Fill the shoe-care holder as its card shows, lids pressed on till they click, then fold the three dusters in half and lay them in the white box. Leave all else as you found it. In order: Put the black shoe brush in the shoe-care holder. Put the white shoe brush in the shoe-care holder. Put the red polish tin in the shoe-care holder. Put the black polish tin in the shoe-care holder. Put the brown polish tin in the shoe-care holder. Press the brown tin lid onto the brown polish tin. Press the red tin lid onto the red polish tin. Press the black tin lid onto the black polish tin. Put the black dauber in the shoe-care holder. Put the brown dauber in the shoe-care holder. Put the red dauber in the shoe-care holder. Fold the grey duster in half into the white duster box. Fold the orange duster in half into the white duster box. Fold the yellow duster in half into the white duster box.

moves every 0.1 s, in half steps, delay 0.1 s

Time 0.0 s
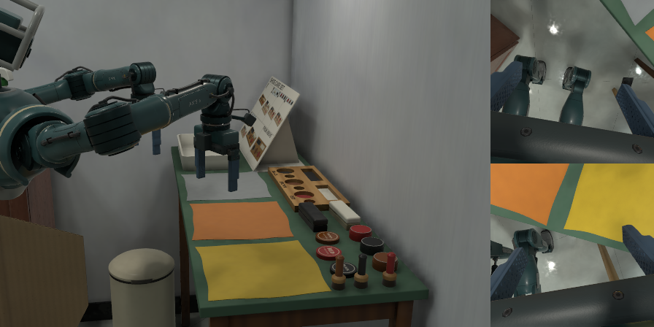C517 R484608558500600499565500424110e441560497 L429610644500600500564499423110e372572690

hold
E496511
E486536
E474567
E464591
E463595
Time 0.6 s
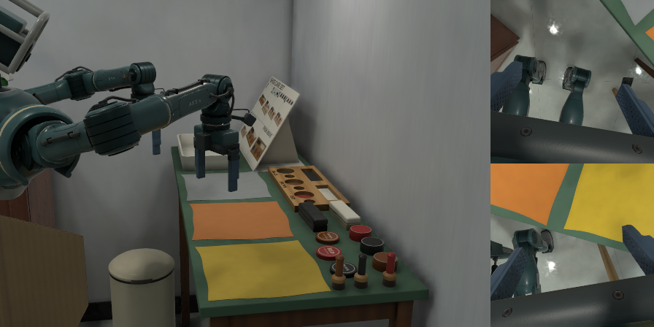C517 R484608558500600499565500424110e441560497 L429610644500600500564499423110e372572690

E470576
hold
hold
hold
hold
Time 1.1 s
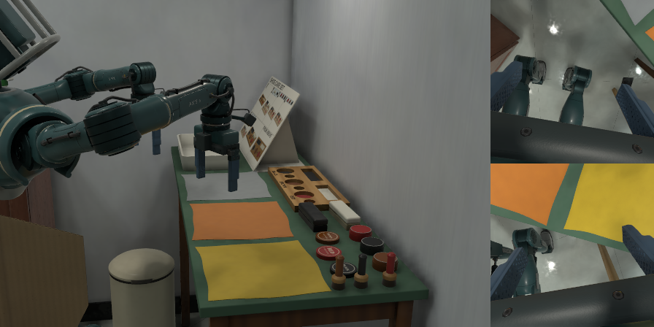C517 R484608558500600499565500424110e441560497 L429610644500600500564499423110e372572690

hold
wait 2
B502499501
B508494506
B517488513
B527481520
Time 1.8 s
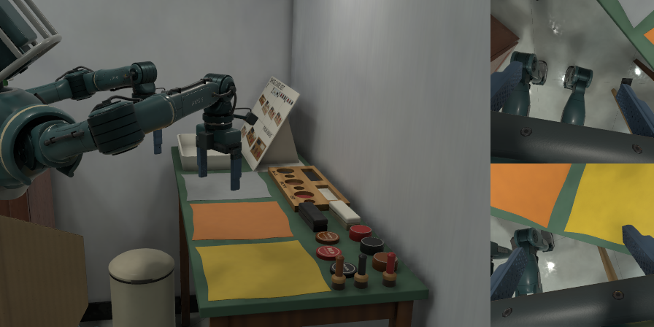C517 R486607560500600499565500424110e443560498 L431610645501600500565499424110e373572690

B536476526
B542471531
B547468535
B549467536
B550467536
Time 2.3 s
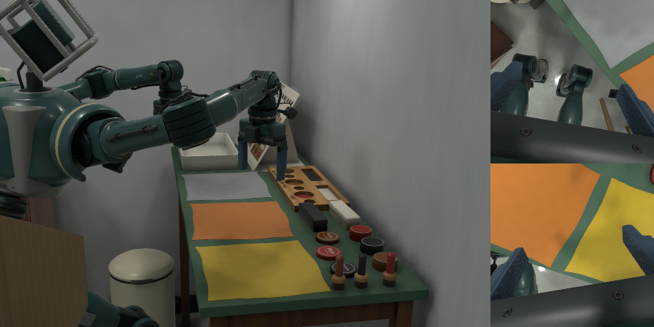C517 R514608579500600499573500432110e474560511 L450610657501600500573499432110e385572695

B548468535
B544470533
B538474529
B531479523
B522485516
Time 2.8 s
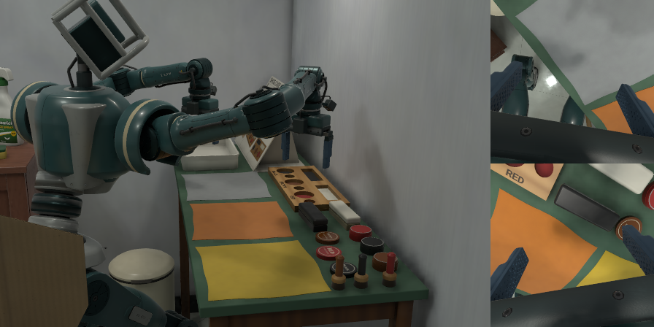C517 R542608603499600499581500441110e511560532 L468610673500600500581500441110e400572704

B512492509
hold
hold
hold
hold
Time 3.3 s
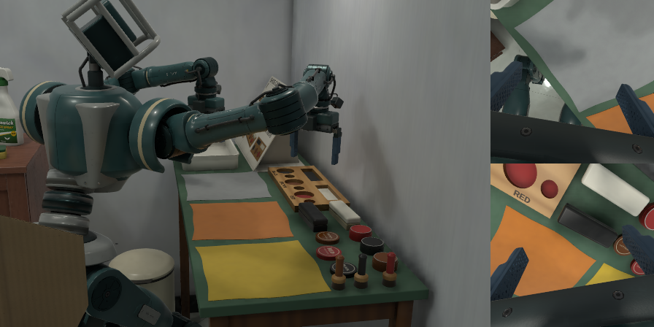C517 R546608608500600499582500443110e520560538 L471610677500600500582499443110e404572706

hold
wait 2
R501502498500498500500
R503504492500494500500e498502495
R503506486500492500500e495504490
R504508482499488497500e494506487
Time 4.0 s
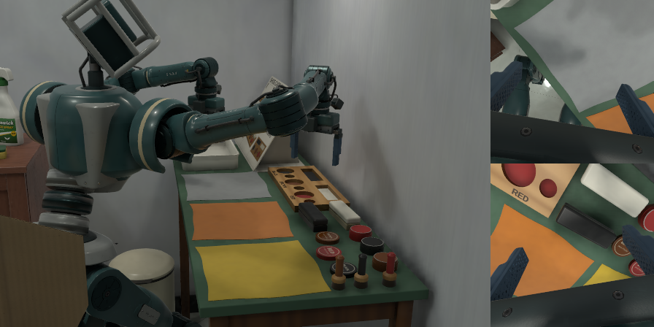C517 R547608607500600499584500445110e520560538 L472610677500600500582499443110e404572706

R506512479499484497500e493510485
R505514476498480499500e492512482
R503518474500476500500e491514479
R503520475500472500500e492518480
R500524477498470499500e492520480
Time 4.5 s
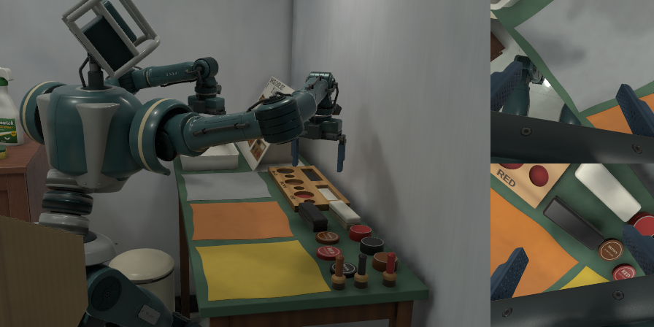C517 R548612601501600499592499461110e518563533 L472610677501600500582499443110e404572706

R498526478498468499500e494522483
R496528482500466500500e494524483
R497526486500466500500e495524485
R495526492499466502500e498528489
R493526495499466502500e500526494
